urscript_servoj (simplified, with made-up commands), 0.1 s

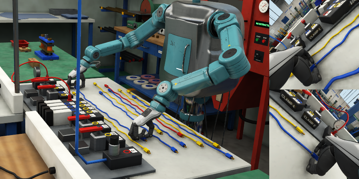R joints 15 54 -24 87 44 -47 19, 474 -438 -4, -4 0 -100, 100 -4 -4, 13, tips 18 27 107, 17 67 107, 6 43 74. L joints 64 59 -98 102 26 -46 77, 466 306 -5, -4 1 -100, -100 -4 4, 9, tips 18 -29 107, 18 -64 106, 6 -43 74. Torso joints 385. Base. Camera 1209 1591 633, -46 -84 -28, -89 46 6
right: servoj([0.2659, 0.9494, -0.4105, 1.5236, 0.7761, -0.8231, 0.3276])
right: rq_move(220)
right: set_thumb([0.018, 0.027, 0.107])
right: set_index([0.017, 0.067, 0.107])
right: set_middle([0.006, 0.043, 0.074])
left: servoj([1.1116, 1.0243, -1.7123, 1.7792, 0.4453, -0.8092, 1.3496])
left: rq_move(230)
left: set_thumb([0.018, -0.029, 0.107])
left: set_index([0.018, -0.064, 0.106])
left: set_middle([0.006, -0.043, 0.074])
set_torso([0.385])
set_base([0.000, 0.000, 0.0000])

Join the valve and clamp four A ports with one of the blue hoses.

right: servoj([0.2694, 0.9460, -0.4153, 1.5143, 0.7779, -0.8263, 0.3221])
right: rq_move(230)
right: set_thumb([0.018, 0.032, 0.107])
right: set_index([0.017, 0.063, 0.108])
right: set_middle([0.006, 0.044, 0.075])
left: servoj([1.1098, 1.0188, -1.7160, 1.7708, 0.4528, -0.8085, 1.3452])
left: rq_move(240)
left: set_thumb([0.018, -0.034, 0.107])
left: set_index([0.018, -0.061, 0.108])
set_base([0.000, 0.000, 0.0001])
